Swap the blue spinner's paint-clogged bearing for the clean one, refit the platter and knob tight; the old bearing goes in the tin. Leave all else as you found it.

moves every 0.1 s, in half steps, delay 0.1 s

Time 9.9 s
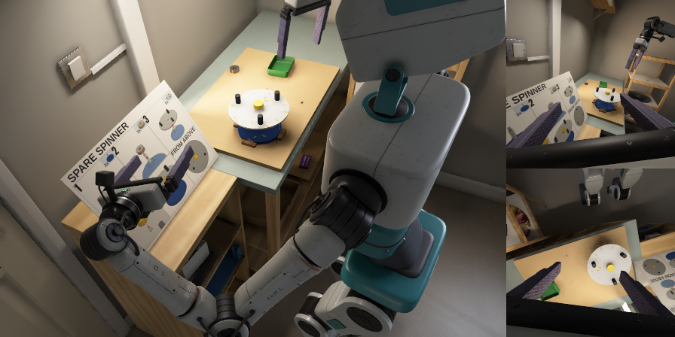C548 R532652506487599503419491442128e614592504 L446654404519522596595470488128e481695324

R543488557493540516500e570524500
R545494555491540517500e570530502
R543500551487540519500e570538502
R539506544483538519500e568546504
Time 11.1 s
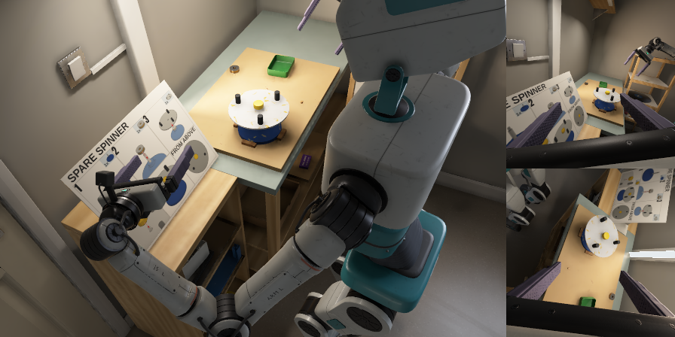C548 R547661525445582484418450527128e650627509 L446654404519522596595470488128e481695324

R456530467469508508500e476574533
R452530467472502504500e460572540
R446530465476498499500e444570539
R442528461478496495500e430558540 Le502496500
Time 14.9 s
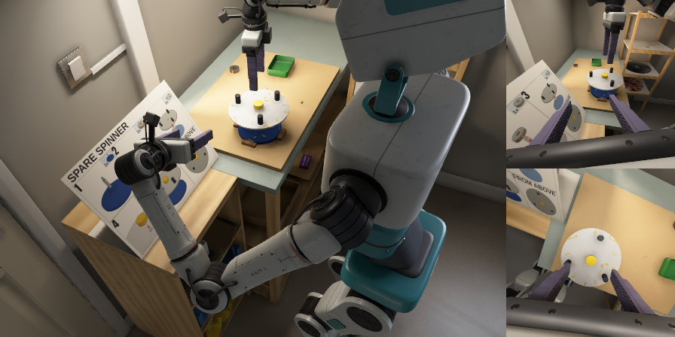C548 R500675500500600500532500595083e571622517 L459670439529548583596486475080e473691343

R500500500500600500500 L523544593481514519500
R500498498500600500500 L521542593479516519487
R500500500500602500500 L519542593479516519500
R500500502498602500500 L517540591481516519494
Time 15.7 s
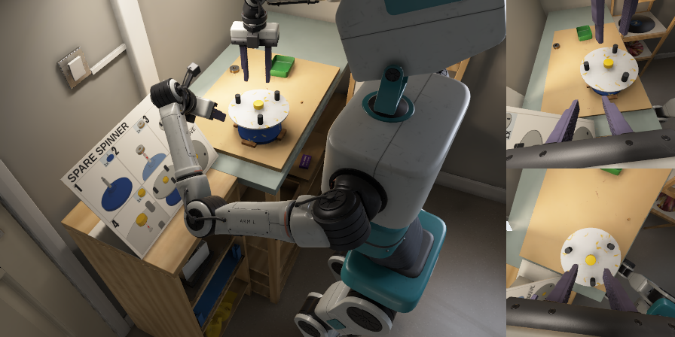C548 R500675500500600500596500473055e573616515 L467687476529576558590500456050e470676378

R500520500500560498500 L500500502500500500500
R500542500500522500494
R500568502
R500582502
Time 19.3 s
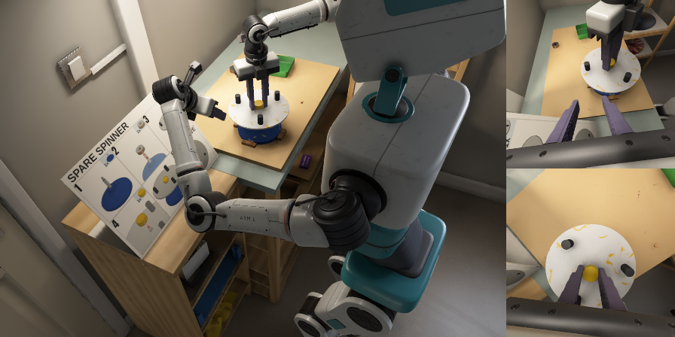C548 R500701500500600500591500542033e573629519 L467687477529577558589500455050e470676379

R502502498500388500500
R502502498500388500500e502504502
R502502498500388500500
R502502498500388500500
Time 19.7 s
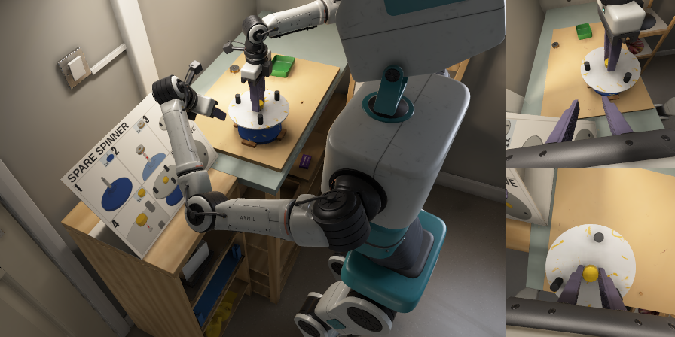C548 R500701500500600500530500595033e572631520 L467687477529577558589500455050e470676379

R502502498500388500500
R502502498500388500500
R502502500500388500500
R502500500500388500500e504506502
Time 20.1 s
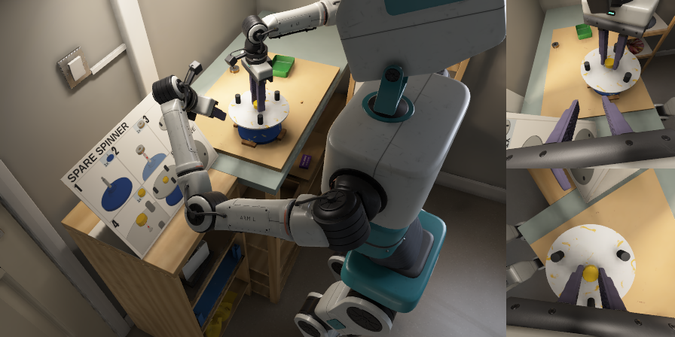C548 R500701500500600500450500587033e572633520 L467687477529577558589500455050e470676379

R502500500500390500500
R502500500502390500500
R502500500500388502500
R502500500500390502500e502504502
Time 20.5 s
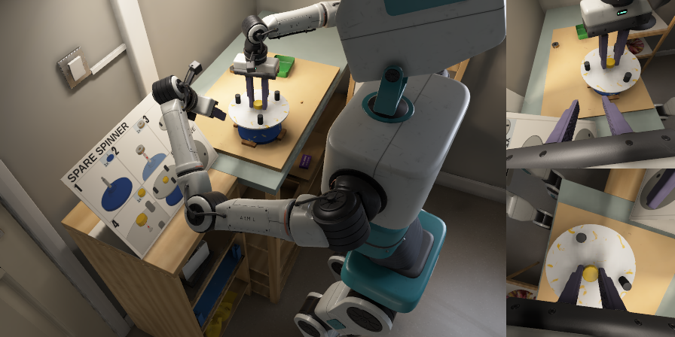C548 R500701500500600500402500521033e572635520 L467687477529577558589500455050e470676379

R502500500500390500500
R502500500502390502500
R502500500500390502500
R502500500500390500500
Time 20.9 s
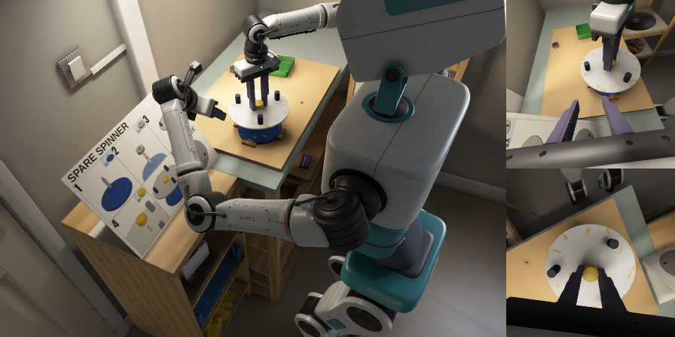C548 R500701500500600500418500442033e572636521 L467687477529577558589500455050e470676379

R502500500500390500500e500500500
R502500500500390500500
R502500500500396500510
R502500500500436500500
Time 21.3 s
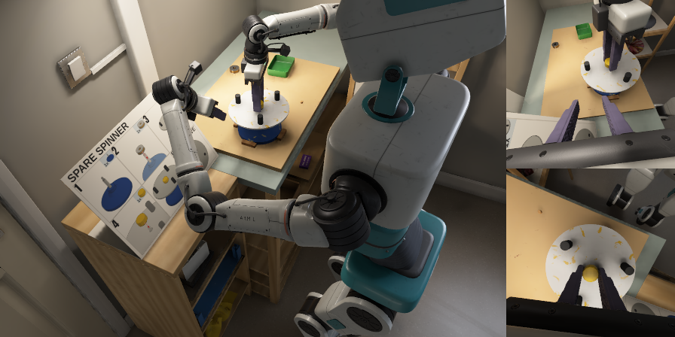C548 R500701500500600500487500401033e572637521 L467687477529577558589500455050e470676379

R502500498500478500500
hold
hold
R498498502
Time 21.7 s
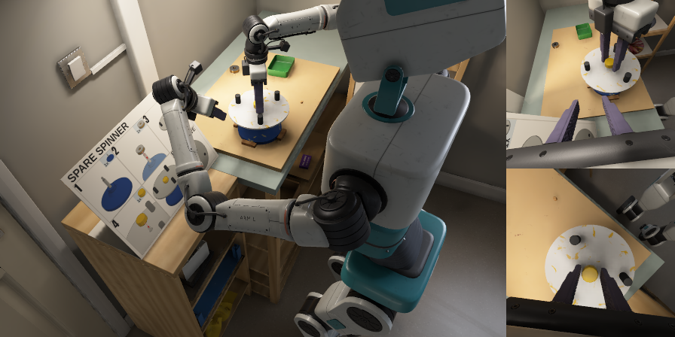C548 R500701500500600500506500400043e572638521 L467687477529577558589500455050e470676379

hold
R500500500
hold
R500500500
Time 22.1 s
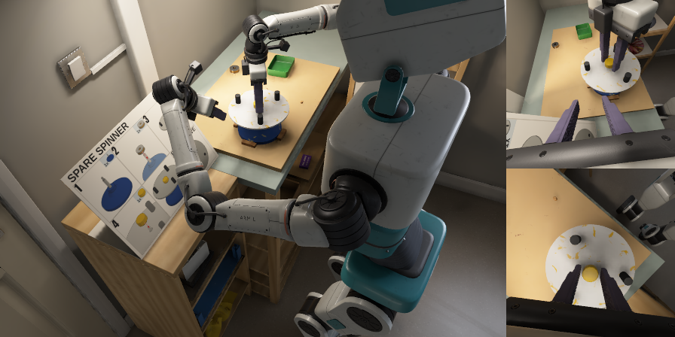C548 R500700500500600500506500400043e572638521 L467687477529577558589500455050e470676379

hold
R500500500500506500500
R500500500500544500500
R500500500500586500500
R500500500500606500500
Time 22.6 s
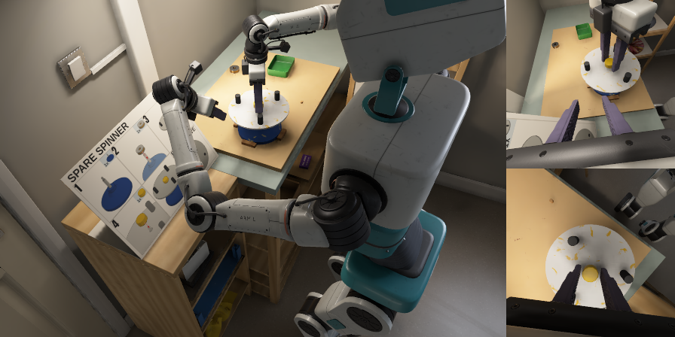C548 R500700500500600500492500400043e572638521 L467687477529577558589500455050e470676379

R500500500500610500500e498490498
R500500500500610500500
R500500500498610500500
R500500500498608500500
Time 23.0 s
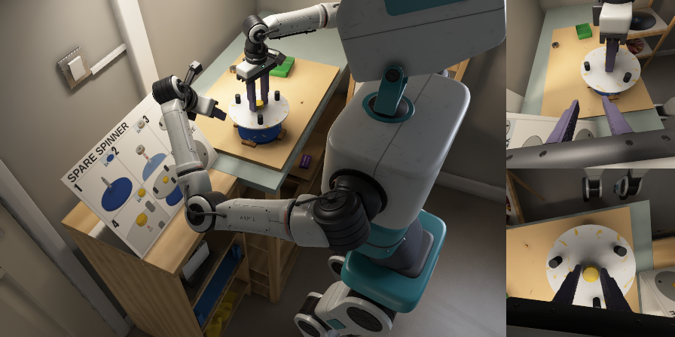C548 R500700500500600500422500437043e572636521 L467687477529577558589500455050e470676379

R500500500500608500500
R500500500500610500500e500488498
R500500500500610500500
R500500500500610500500
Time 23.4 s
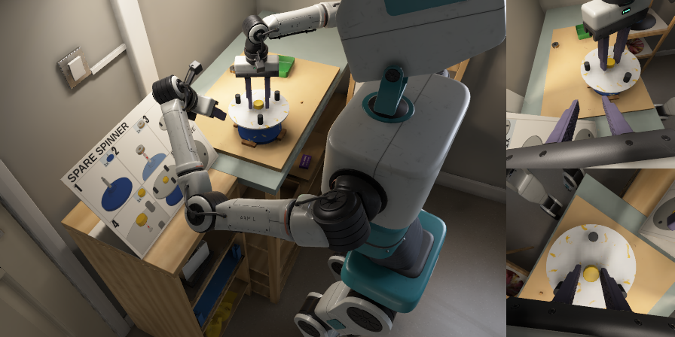C548 R500701500500600500401500514043e572635520 L467687477529577558589500455050e470676379

R498500500500608500500
R500500500500608500500
R500500500500610500500e502486498
R500500500500610500500
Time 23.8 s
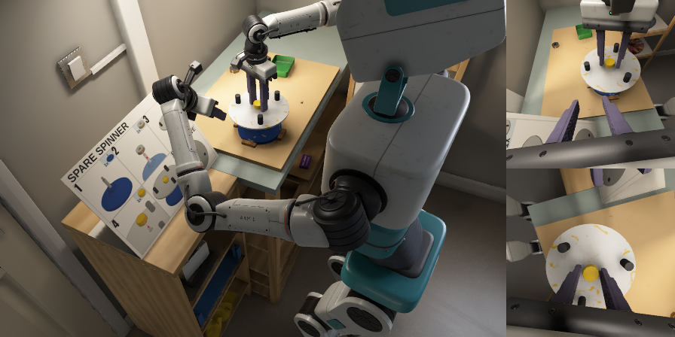C548 R500700500500600500443500582043e572634520 L467687477529577558589500455050e470676379

R500498498500608500500
R500500500500608500500
R500500500500610500500
R500500500500610500500
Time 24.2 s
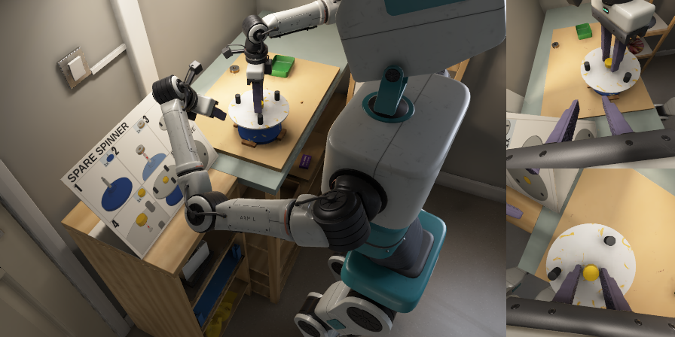C548 R500700500500600500522500598043e572631520 L467687477529577558589500455050e470676379

R500500500500608500500e504486498
R500500500500608500500
R500500500500610500500
R500500500500610500500
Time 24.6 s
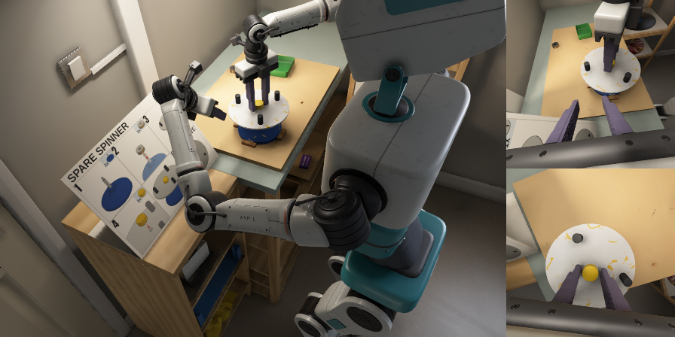C548 R500700500500600500586500551043e572629519 L467687477529577558589500455050e470676379

R500500500500610500500
R500500500500608500500
R500500500500608500500e500482494
R500500500500610500500
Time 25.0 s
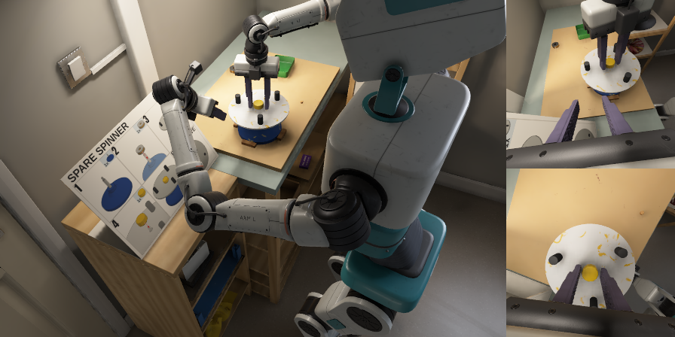C548 R500700500500600500596500471043e573627519 L467687477529577558589500455050e470676379

R500498500500602500500
R500500500500564500500
hold
hold
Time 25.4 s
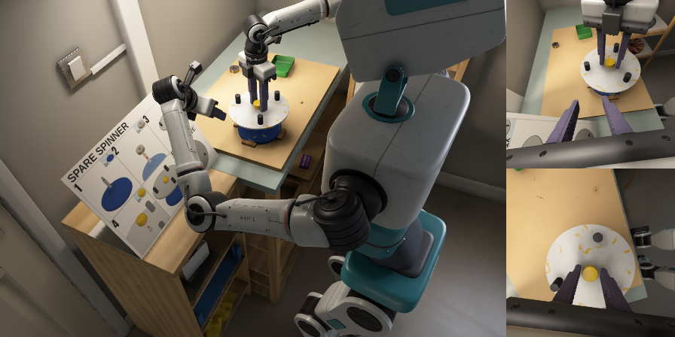C548 R500700500500600500556500417043e573624518 L467687477529577558589500455050e470676379

R500500500498500500476
hold
R500500500
hold
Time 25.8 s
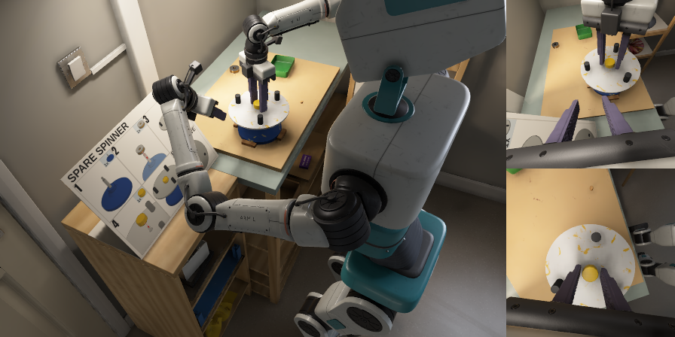C548 R500700500500600500554500416043e573624518 L467687477529577558589500455050e470676379

hold
hold
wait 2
R500500498500454500500
R500500498500408500500
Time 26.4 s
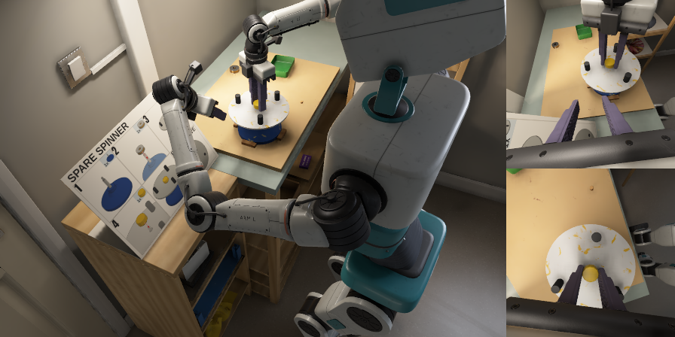C548 R500700500500600500555500416033e573624518 L467687477529577558589500455050e470676379

R500500498502390500500
R502500498502388500500 L500500498
R502500498500390500500
R502500498500390500500e502504502
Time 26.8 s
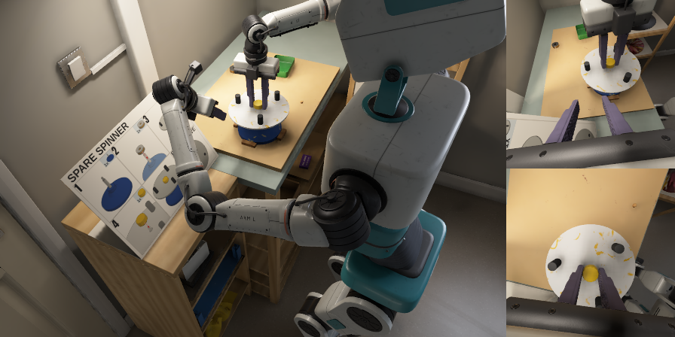C548 R500700500500600500597500476033e572627519 L467687477529577558589500455050e470676379

R502500498500388500500
R502500498500388500500
R502500498500390500500
R502500498500390500500
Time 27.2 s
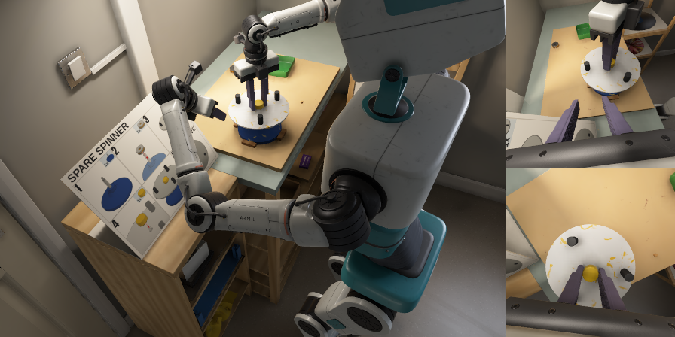C548 R500700500500600501584500555033e572629519 L467687477529577558589500455050e470676379

R502500498500388500500
R502500498500388500500
R502500498500390500500e502504502
R502500498500390500500
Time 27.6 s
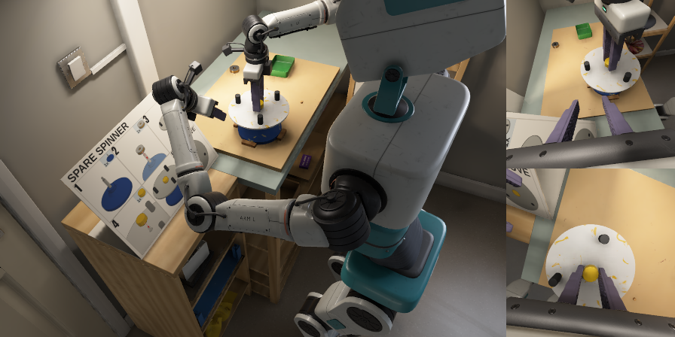C548 R500700500500600500517500599033e572632520 L467687477529577558589500455050e470676379

R504500498500388500500
R504500500500388500500
R502500500500388500500
R502500500500390500500
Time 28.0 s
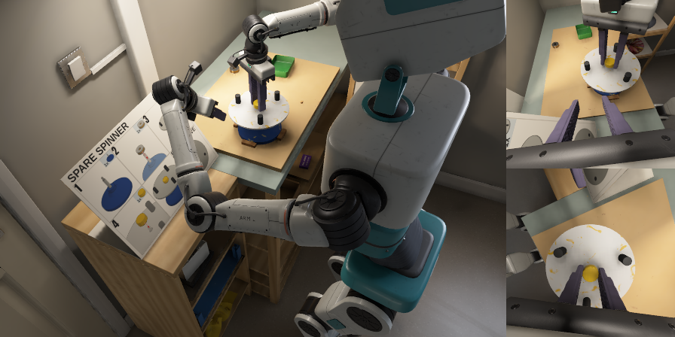C548 R500700500500600500439500579033e572633520 L467687477529577558589500455050e470676379

R502500500500390500500e500502500
R502500500500390500500
R502500500502390500500
R502500500502388500500
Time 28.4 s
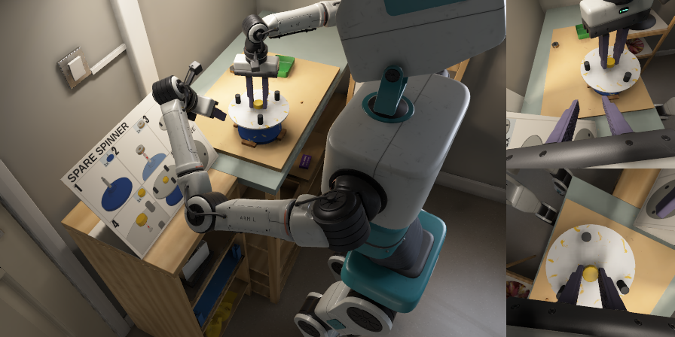C548 R500700500500600500400500509033e572635520 L467687477529577558589500455050e470676379

R502500500500390500500
R502500500500390500500
R502500500500390500500
R502500500500390500500e500498500
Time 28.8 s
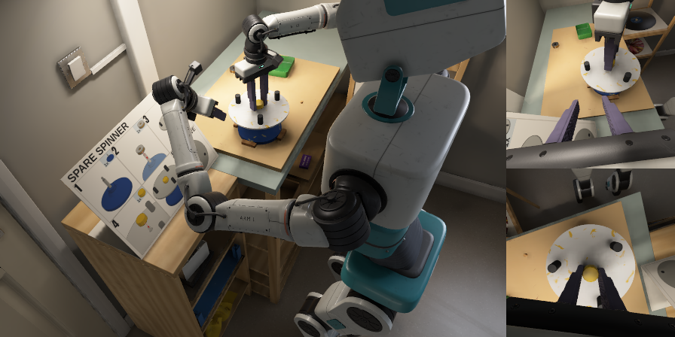C548 R500700500500600500426500432033e572637521 L467687477529577558589500455050e470676379

R500500500500390500500
R500500500500398500510
R500500500500436500500
hold
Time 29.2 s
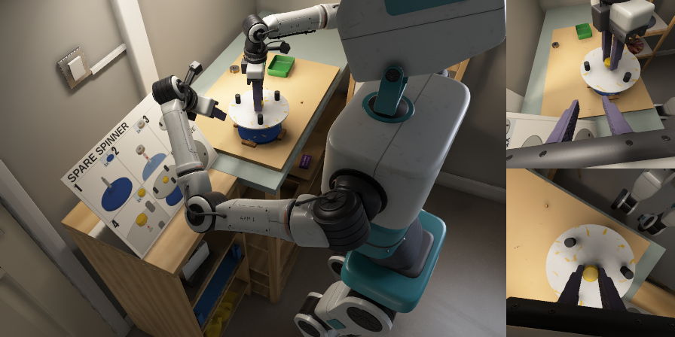C548 R500700500500600500498500400033e572637521 L467687477529577558589500455050e470676379

hold
R500500500500500500500
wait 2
R500500500500546500500
R500500500500592500500
